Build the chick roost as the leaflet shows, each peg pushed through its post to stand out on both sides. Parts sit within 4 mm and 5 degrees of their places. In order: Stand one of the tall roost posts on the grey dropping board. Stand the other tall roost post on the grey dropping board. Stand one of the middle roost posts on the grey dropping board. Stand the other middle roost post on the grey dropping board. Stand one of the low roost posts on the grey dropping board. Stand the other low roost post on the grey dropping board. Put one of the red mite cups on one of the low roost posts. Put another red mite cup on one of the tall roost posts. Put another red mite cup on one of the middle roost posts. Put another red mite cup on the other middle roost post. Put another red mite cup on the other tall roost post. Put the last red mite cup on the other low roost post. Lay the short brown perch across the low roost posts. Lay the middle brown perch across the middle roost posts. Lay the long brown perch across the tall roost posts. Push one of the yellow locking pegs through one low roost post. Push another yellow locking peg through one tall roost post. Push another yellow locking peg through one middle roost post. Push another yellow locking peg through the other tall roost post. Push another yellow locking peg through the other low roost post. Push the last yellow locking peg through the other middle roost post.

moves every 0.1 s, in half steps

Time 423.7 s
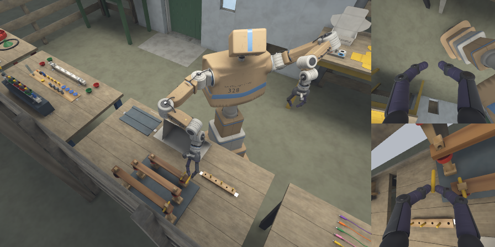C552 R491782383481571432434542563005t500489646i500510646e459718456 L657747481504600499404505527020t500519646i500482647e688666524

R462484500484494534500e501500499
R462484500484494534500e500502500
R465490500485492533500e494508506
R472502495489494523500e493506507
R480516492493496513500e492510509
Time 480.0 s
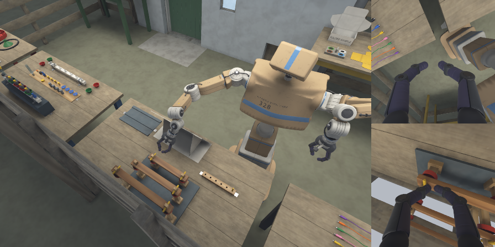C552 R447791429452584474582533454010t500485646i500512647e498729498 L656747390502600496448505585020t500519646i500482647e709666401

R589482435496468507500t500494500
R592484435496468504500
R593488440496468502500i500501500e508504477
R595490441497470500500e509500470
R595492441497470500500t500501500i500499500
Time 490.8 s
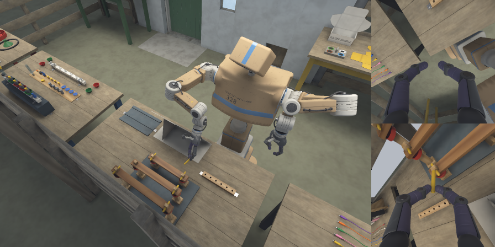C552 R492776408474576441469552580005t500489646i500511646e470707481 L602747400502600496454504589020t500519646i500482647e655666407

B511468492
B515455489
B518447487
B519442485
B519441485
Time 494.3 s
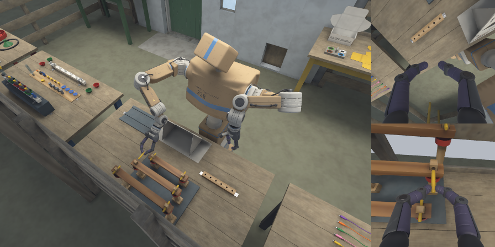C552 R420782422453557433418499557005t500489646i500511646e421707503 L548747411502600496461504592020t500519646i500482647e601665413

R501506499
hold
R501496501
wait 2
R499498501
R496500499
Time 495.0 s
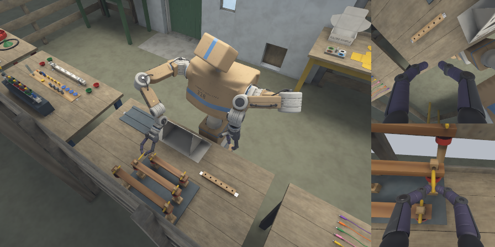C552 R419783421453557433418499557005t500489646i500511646e421708503 L548747411502600496461504592020t500519646i500482647e601665413

R494500497501500499500
R497500497
R497498494
R497500494
R496498496
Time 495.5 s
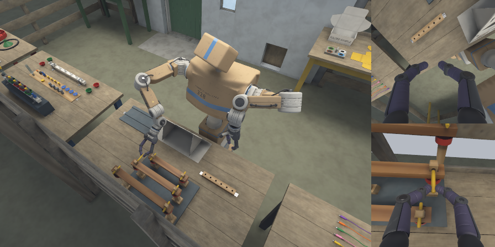C552 R418784420453558433418499557005t500489646i500511646e422708503 L548747411502600496461504592020t500519646i500482647e601665413

R497498497
R497496497
R497498497
R497498497
R497498497
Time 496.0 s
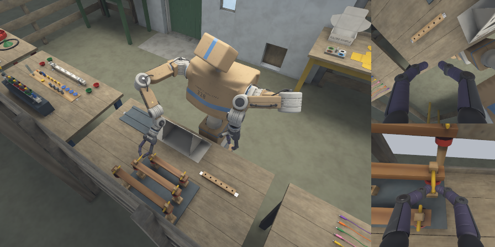C552 R417784418453558433418499557005t500489646i500511646e422708502 L548747411502600496461504592020t500519646i500482647e601665413

R498496496
R496496496
R496496496
R496498496
R497498494
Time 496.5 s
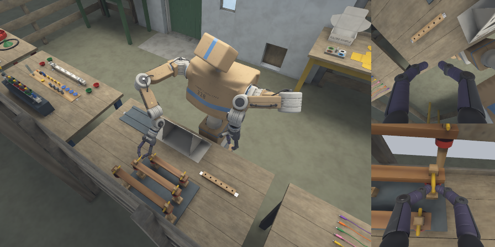C552 R416784416453558433418499557005t500489646i500511646e422708502 L548747411502600496461504592020t500519646i500482647e601665413

R496496496
R496496496
R494496494
R496498493
R496496493
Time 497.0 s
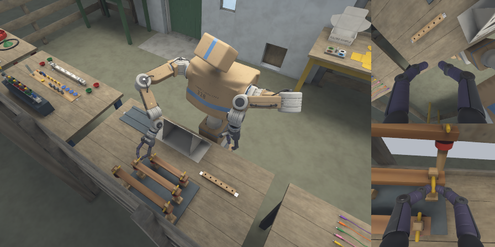C552 R414784414453558433418499557005t500489646i500511646e423709501 L548747411502600496461504592020t500519646i500482647e601665413

hold
hold
hold
Rt500504499i500494498
R500498503t500501500i500499500
Rt500498500i500502500
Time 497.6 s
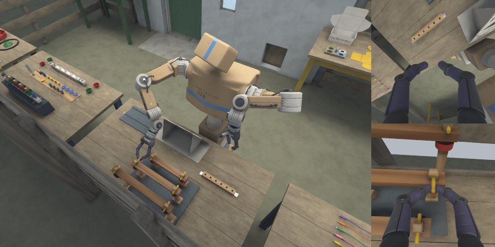C552 R414784414453558433418499557007t500489646i500512647e423709501 L548747411502600496461504592020t500519646i500482647e601665413

Rt500496500i500504500
Ri500504499
Rt500497500
Rt500498500i500502500
hold
R506496508t500499500
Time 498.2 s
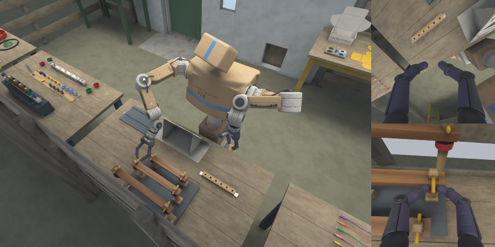C552 R414784414453558433418499557016t500484646i500516646e423709501 L548747411502600496461504592020t500519646i500482647e601665413

R513498518
R518498528
R521498531
R518498525
hold
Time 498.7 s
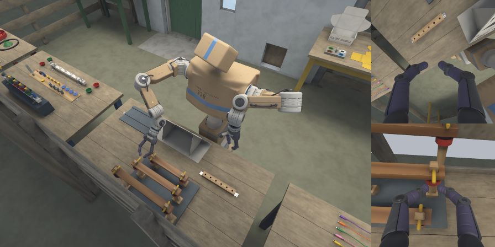C552 R418784419453558433418499557016t500483646i500516647e422709503 L548747411502600496461504592020t500519646i500482647e601665413

R503498506
hold
Rt500505500i500495500
hold
Rt500505500i500495500
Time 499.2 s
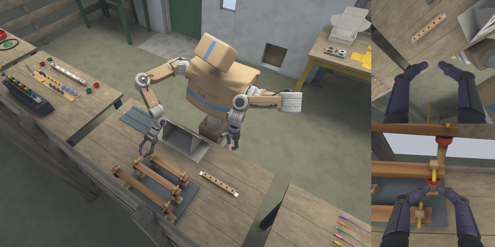C552 R418784419453558433418499557009t500488646i500513647e422709503 L548747411502600496461504592020t500519646i500482647e601665413

Rt500505500i500495500
Rt500505500i500495500
Rt500505500i500495500
Rt500504500i500495500
Rt500503499i500495498
R497498497t500507497i500490495
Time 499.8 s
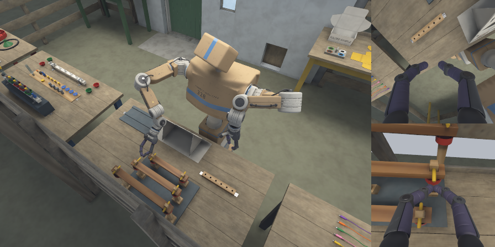C552 R418784419453558433418499557000t500493646i500507647e422709503 L548747411502600496461504592020t500519646i500482647e601665413

R491498489t500505498i500494497
R488498483
R488496483
R490496488i500494498
R491496492t500507497i500490496
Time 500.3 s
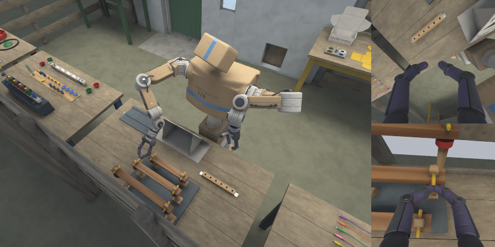C552 R415784415453558433418499557000t500494646i500507647e423709501 L548747411502600496461504592020t500519646i500482647e601665413

R496496496t500508496i500487494
hold
R501498501
hold
hold
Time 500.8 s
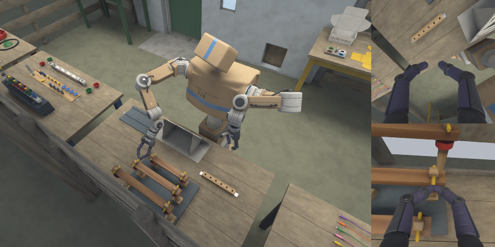C552 R414784414453558433418499557000t500495646i500507647e423709501 L548747411502600496461504592020t500519646i500482647e601665413

R506492511
R513482521t500507497i500488495
R523464531499498499500t500495500i500501499
R534448537498496496500t500473502i500524502
R546436541500494492500t500465501i500540500
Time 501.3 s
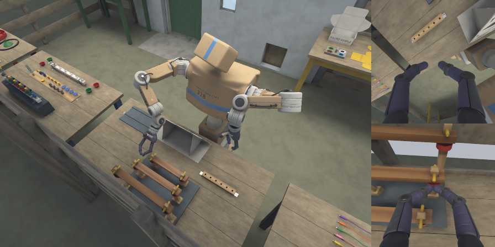C552 R419778419455558432417501555007t500487647i500510647e421705505 L548747411502600496461504592020t500519646i500482647e601665413

R555428544500492489500t500465500i500538500
R561422544501494493500t500479498
R563420544e529434489
R559428539503504503500e556422470
R553434537503506508500e580408463
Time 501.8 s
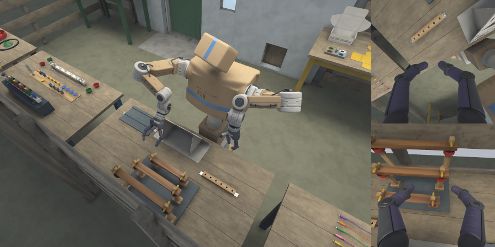C552 R434760430461560430415505552079t500452646i500548647e425689506 L548747411502600496461505592020t500519646i500482647e601665413

R543446530502508510500e587416464
R533458523500510508500e581432472
R517478514500508506500e550464482
R504490507e520488494
hold
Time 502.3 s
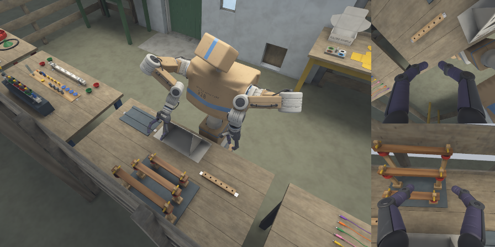C552 R441752434453557433418499557080t500451646i500548647e440675500 L549747411502600496461504592020t500519646i500482647e601665413

R499498504
hold
hold
hold
hold
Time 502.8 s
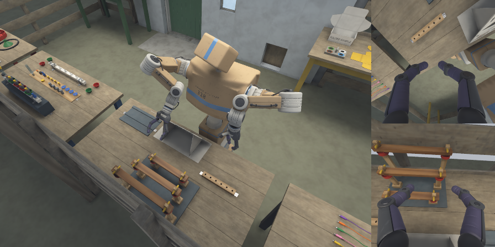C552 R440752434453557433418499557080t500451646i500548647e440675500 L549747411502600496461504592020t500519646i500482647e601666413

hold
hold
hold
hold
hold
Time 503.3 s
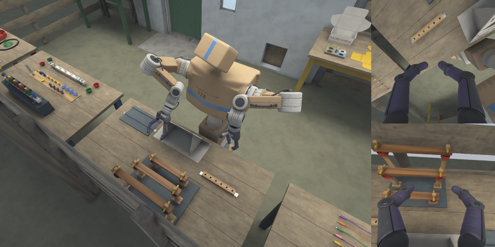C552 R440752434453558433418499557080t500451646i500548647e440675500 L549747411502600496461504592020t500519646i500482647e601666413

hold
hold
hold
hold
hold
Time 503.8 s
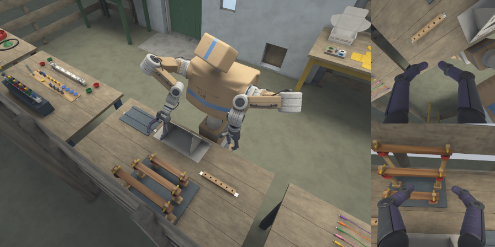C552 R440752434453558433418499557080t500451646i500548647e440675500 L549747411502600496461504592020t500519646i500482647e601666413

done
